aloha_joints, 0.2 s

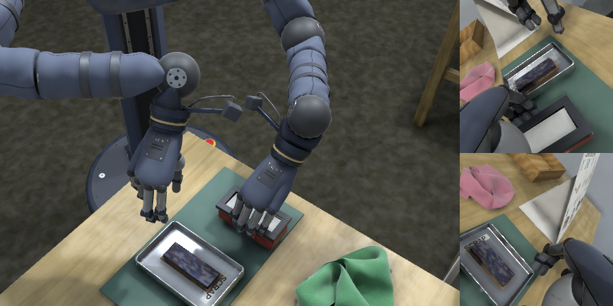R joints 81 23 -90 94 48 -102 112, 584 -111 124, 0 0 -100, 73 -69 0, 50, tips 15 14 124, 24 79 125, 7 79 125, -10 41 66, -22 39 60. L joints 47 12 -35 71 57 -77 -30, 612 38 48, -9 -4 -100, -48 88 1, 57, tips 16 -8 125, 21 -80 126, 4 -80 125, -12 -79 121, -27 -76 109. Torso joints 682. Base. Camera 1122 -214 867, -61 25 -75, 38 93 0
[0.825, 0.204, -0.611, 1.231, 0.997, -1.340, -0.524, 0.59, 0.016, -0.008, 0.125, 0.021, -0.080, 0.126, 0.004, -0.080, 0.125, -0.012, -0.079, 0.121, -0.027, -0.076, 0.109, 1.421, 0.404, -1.566, 1.640, 0.832, -1.785, 1.946, 0.52, 0.015, 0.014, 0.124, 0.024, 0.079, 0.125, 0.007, 0.079, 0.125, -0.010, 0.041, 0.066, -0.022, 0.039, 0.060, 0.682, 0.000, 0.000, 0.000]

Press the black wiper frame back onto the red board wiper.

[0.811, 0.208, -0.610, 1.243, 0.997, -1.325, -0.540, 0.44, 0.016, -0.028, 0.123, 0.021, -0.071, 0.125, 0.004, -0.072, 0.124, -0.012, -0.077, 0.122, -0.027, -0.076, 0.109, 1.421, 0.404, -1.566, 1.640, 0.832, -1.785, 1.947, 0.52, 0.015, 0.014, 0.124, 0.024, 0.079, 0.125, 0.007, 0.078, 0.125, -0.010, 0.041, 0.065, -0.021, 0.039, 0.060, 0.682, 0.000, 0.000, 0.000]
